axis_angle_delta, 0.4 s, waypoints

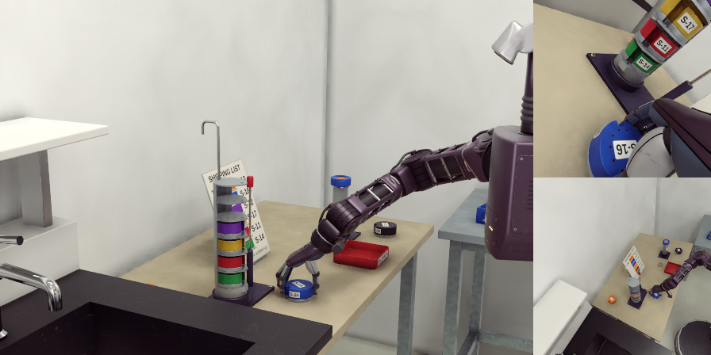R 497 -232 21, 0 0 -100, 100 1 0, 61, tips 13 5 104, 18 79 105, 3 79 105, -11 74 102, -23 76 92. Base. Camera 356 1291 678, 14 -96 -24, -99 -14 0

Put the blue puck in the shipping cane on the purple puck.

position: 0.4 1.0 2.1; rotation: 0.01 0.00 1.00 21.7; gripper: 4.6; thumb: 0.1 1.9 -0.1; index: 0.0 -1.1 0.1; middle: 0.0 -0.7 0.0; ring: 0.1 -0.3 0.0; little: 0.0 -0.1 0.0
base: 0.0 0.0 0.0
